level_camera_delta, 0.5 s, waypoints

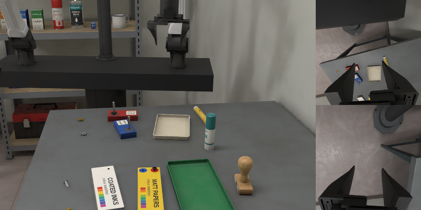R -544 403 1159, 1 100 1, 99 -1 -13, 75. L 35 276 1237, -2 100 -2, 100 2 -6, 75. Camera 1282, 0 37 93, 100 0 0

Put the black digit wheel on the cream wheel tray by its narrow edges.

L495503497501502500490
